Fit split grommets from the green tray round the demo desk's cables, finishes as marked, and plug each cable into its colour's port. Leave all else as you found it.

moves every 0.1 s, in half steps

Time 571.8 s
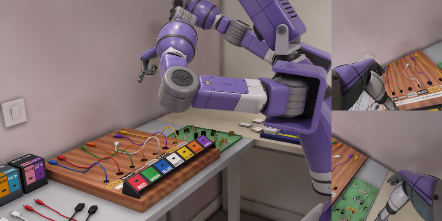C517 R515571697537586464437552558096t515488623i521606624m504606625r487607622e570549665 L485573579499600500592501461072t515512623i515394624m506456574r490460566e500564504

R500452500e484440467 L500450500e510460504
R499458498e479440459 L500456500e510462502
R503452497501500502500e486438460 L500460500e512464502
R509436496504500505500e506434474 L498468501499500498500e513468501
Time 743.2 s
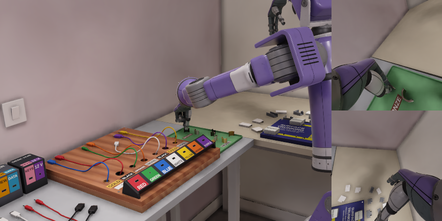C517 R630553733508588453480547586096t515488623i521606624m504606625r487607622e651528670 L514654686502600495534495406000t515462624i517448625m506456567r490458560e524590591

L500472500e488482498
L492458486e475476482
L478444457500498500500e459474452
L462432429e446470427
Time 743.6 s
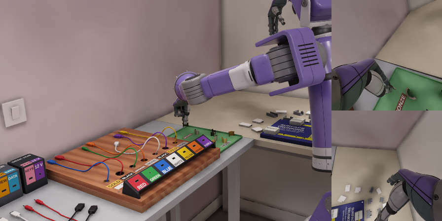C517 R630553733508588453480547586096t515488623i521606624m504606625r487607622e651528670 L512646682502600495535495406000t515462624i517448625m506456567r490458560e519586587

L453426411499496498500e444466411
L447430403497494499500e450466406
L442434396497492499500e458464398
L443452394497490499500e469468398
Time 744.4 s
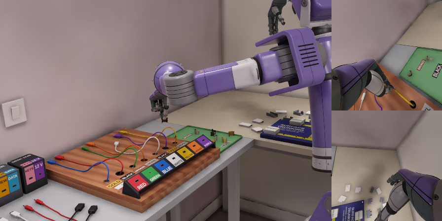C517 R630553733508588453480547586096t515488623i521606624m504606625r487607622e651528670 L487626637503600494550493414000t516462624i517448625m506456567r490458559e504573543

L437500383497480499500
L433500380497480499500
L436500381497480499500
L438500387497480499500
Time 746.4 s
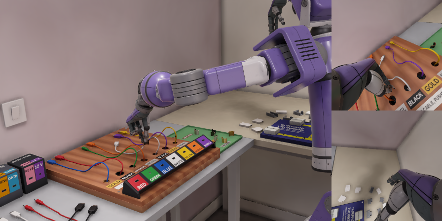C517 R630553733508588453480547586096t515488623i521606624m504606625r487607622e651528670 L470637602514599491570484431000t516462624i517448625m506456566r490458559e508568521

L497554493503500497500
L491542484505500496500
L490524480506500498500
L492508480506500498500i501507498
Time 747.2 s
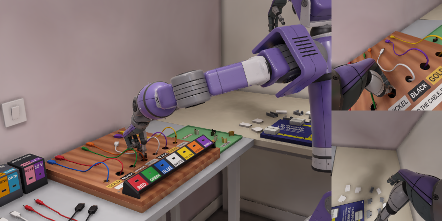C517 R630553733508588453480547586096t515488623i521606624m504606625r487607622e651528670 L467646596517598497570486430000t515462624i517448626m506456566r490458559e509568518

hold
hold
L500500500
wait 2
L500502500498500496500
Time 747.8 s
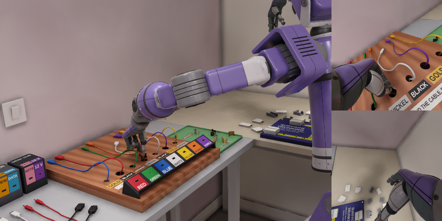C517 R630553733508588453480547586096t515488623i521606624m504606625r487607622e651528670 L467646595518598497570485430000t515462624i517448626m506456566r490458559e509568518

L501504502
L499504503498502496500
L500504500
L499502498500500500500
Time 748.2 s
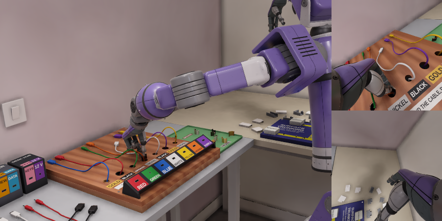C517 R630553733508588453480547586096t515488623i521606624m504606625r487607622e651528670 L467647596520598496569483429000t515462624i517448626m506456566r490458559e509569519

L498502496
L497502499
L497502499
hold
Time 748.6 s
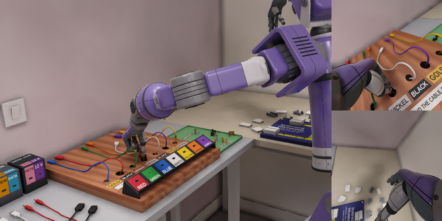C517 R630553733508588453480547586096t515488623i521606624m504606625r487607622e651528670 L467647595520598496569483429000t515462624i517448626m506456566r490458559e509569519

L500502500497500503500
L501502502496500506500
L502502504498500505500
L503504503499500509500
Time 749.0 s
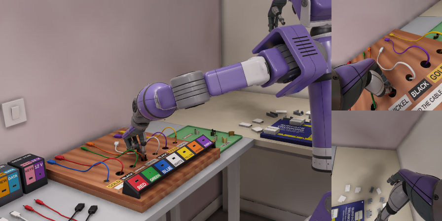C517 R630553733508588453480547586096t515488623i521606624m504606625r487607622e651528670 L467648596516599495570485430000t515462624i517449626m506456566r490458559e509569519

L504504500504500516500
L504502498510498520500
L504502498515498520500
L503502497519500520500
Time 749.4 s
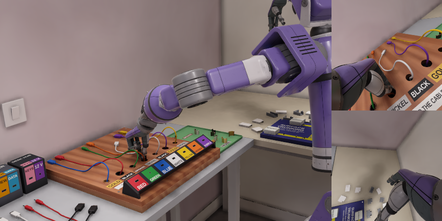C517 R630553733508588453480547586096t515488623i521606624m504606625r487607622e651528670 L467648596502600503571501430000t515462624i517449626m506456566r490458559e510567516

L503502497521500519500
L503502497523500519500
L503504497522500517500
L504504498515500511500
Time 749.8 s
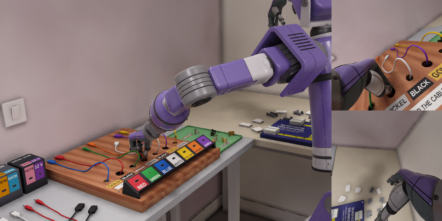C517 R630553733508588453480547586096t515488623i521606624m504606625r487607622e651528670 L468649595489598518570520431000t515463624i517448626m506456566r490458559e512565512

hold
hold
hold
hold
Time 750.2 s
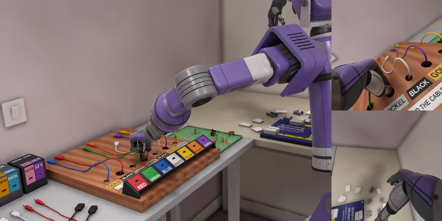C517 R630553733508588453480547586096t515488623i521606624m504606625r487607622e651528670 L468649595488597520570522432000t515463624i517448626m506456566r490458559e512565512

hold
L498500501
hold
L498500501
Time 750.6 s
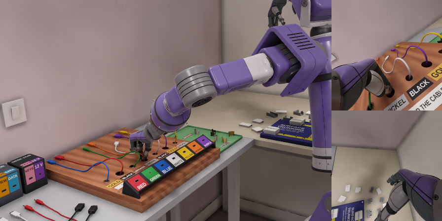C517 R630553733508588453480547586096t515488623i521606624m504606625r487607622e651528670 L468649595488597520570522432000t515463624i517448626m506456566r490458559e512565512

hold
hold
Lt501493498i501506498
Lt501495499i501504499m500500501r500500501
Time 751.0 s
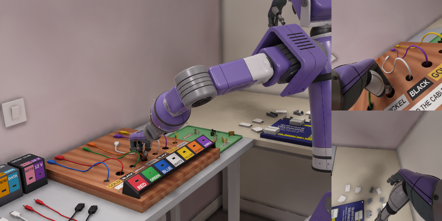C517 R630553733508588453480547586096t515488623i521606624m504606625r487607622e651528670 L467649596488597520570522432000t515463624i517448626m506456566r490458559e512565512

Lt501500500i500497500m500500504r500501504
Lt500503500i498489501m500500506r500501506
Lt500504500i498490500m500500506r500501506
Lt500504500i499490499r500500505
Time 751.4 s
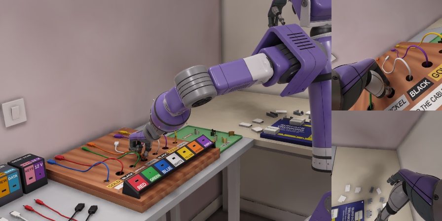C517 R630553733508588453480547586096t515488623i521606624m504606625r487607622e651528670 L467649596488597520570522432002t515466624i515441627m506456573r490460565e512565512

Li500497498r500500503
L500500500r500500502
Lt500502500
hold
L502500499
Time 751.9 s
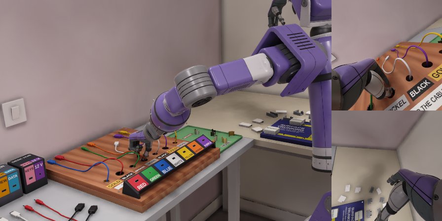C517 R630553733508588453480547586096t515488623i521606624m504606625r487607622e651528670 L467649596488597520570522432005t515468624i516439625m506456574r490460568e512565512

L503498497r500500499
hold
L501496497
L501492497r501500499
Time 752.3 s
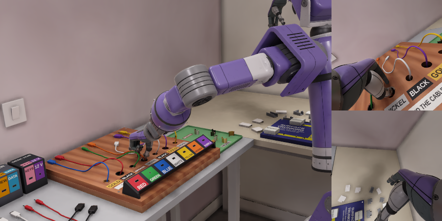C517 R630553733508588453480547586096t515488623i521606624m504606625r487607622e651528670 L468648595488597520570522432005t515468624i516439625m506456574r490460567e512565511

L500486500
L500480500
L498480505r499500500
L491484510t501500500r499500500
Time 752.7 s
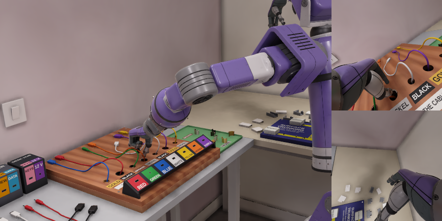C517 R630553733508588453480547586096t515488623i521606624m504606625r487607622e651528670 L467644596488597520570522432006t515468624i516439625m506456574r490460566e513563510

L489490511t500499500
L491496510
hold
hold
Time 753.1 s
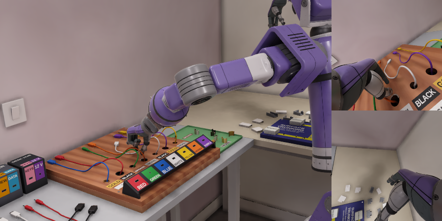C517 R630553733508588453480547586096t515488623i521606624m504606625r487607622e651528670 L466643597488597520570522432005t515467624i516439625m506456574r490460566e512564511

hold
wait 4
L499484498497504497500
L498468501491508493500
L505454511487516490500
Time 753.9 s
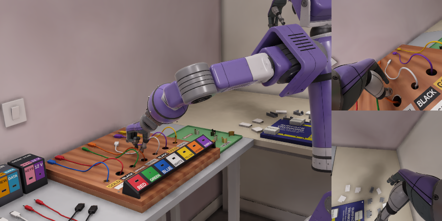C517 R630553733508588453480547586096t515488623i521606624m504606625r487607622e651528670 L466640597491598517568518429005t515467624i516439625m506456574r490460566e512562511

L510448520485524489500
L514446524485528489500
L532454547485542491500
L559470580490560496500
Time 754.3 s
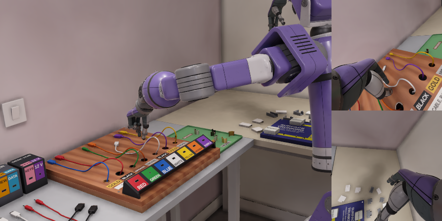C517 R630553733508588453480547586096t515488623i521606624m504606625r487607622e651528670 L470629603501600507552505415005t515467624i516439625m506456574r490460566e511563513

L573486604493572499500
L578496611496574502500
L581500612496574502500
L578500606497572503500e485544610
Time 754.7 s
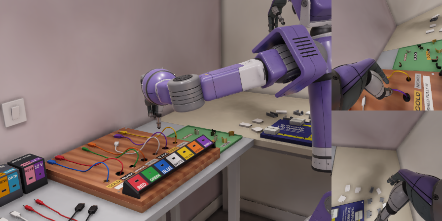C517 R630553733509588453480547586096t515488623i521606624m504606625r487607622e651528670 L487627626503600501500501400005t515467624i516439625m506456574r490460566e506575531

L577500609499572503500e493534620
L577502609502570504500
L574512601503562501500
L568524591504550500500
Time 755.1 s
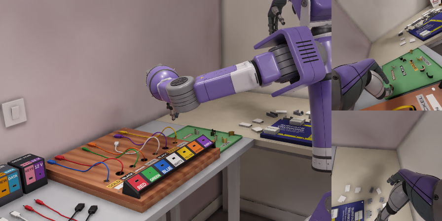C517 R630553733509588453480547586096t515488623i521606624m504606625r487607622e651528670 L504628649502600500451501413005t515467624i516439625m506456574r490460566e507582558

L560534581506536500500
L550544568507522497500
L545550562507516495500
L541552559508512494500
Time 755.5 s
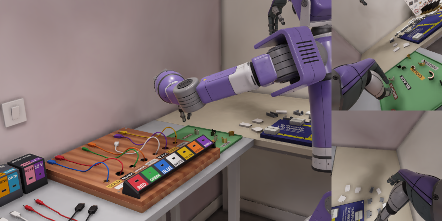C517 R630553733509588453480547586096t515488623i521606624m504606625r487607622e651528670 L516637665505600504434507425005t515467624i516439625m506456574r490460566e514588576

L539548553508510494500
L536546550507510495500
L528536542506508498500
L518522527504504498500
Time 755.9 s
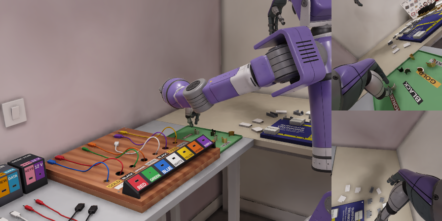C517 R630553733508588453480547586096t515488623i521606624m504606625r487607622e651528670 L524647675509599509429513431005t515467624i516439625m506456574r490460566e523592589

L510510513
L502504504502500499500
hold
hold
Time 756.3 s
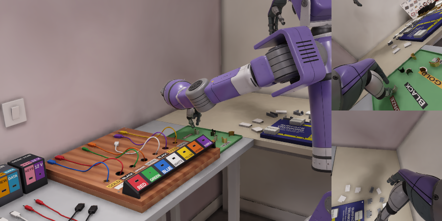C517 R630553733508588453480547586096t515488623i521606624m504606625r487607622e651528670 L525648677510599510429514432005t515467624i516439625m506456574r490460566e525592591

L500500500
L500504500
L499508498
L499518498
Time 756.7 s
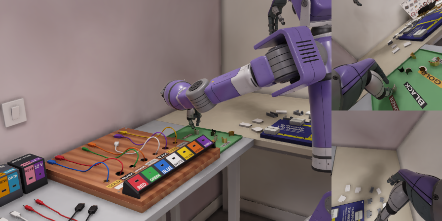C517 R630553733508588453480547586096t515488623i521606624m504606625r487607622e651528670 L525650677510599510429514431005t515467624i516439625m506456574r490460566e525593591

L500524500
L500524500
L500520500
L500516500
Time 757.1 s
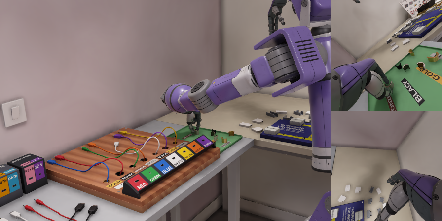C517 R630553733508588453480547586096t515488623i521606624m504606625r487607622e651528670 L525654677510599510429514431005t515467624i516439625m506456574r490460566e527594592

L500510500
hold
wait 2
Lt500495500i500504500
hold
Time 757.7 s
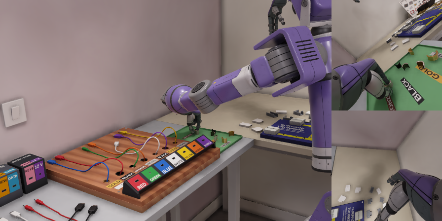C517 R630553733508588453480547586096t515488623i521606624m504606625r487607622e651528670 L525655677510599510429514431003t515466624i516440625m506456574r490460566e528594593

Lt500495500i500504500
Lt500496500i501504500
Lt500496500i501504500
Lt500496500i501504500
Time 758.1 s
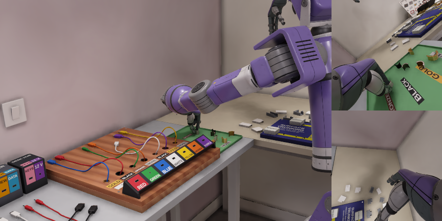C517 R630553733508588453480547586096t515488623i521606624m504606625r487607622e651528670 L525655677510599510429514431000t515461625i516445626m506456574r490460566e528594593

Lt500498499i500502499
Lt500495498i500505498m500500498r500500498
Lt501495498m500500497r500500497
Lt501494498i501506498m500500497r500500497
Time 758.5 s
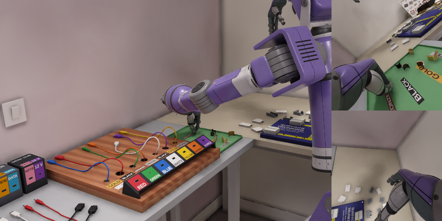C517 R630553733508588453480547586096t515488623i521606624m504606625r487607622e651528670 L525655677510599510429514431000t515460624i516446625m506456572r490460564e528594593

Lm500500497r500500497
Lm500500497r500500497
Lm500500497
Lm500500497r500499498
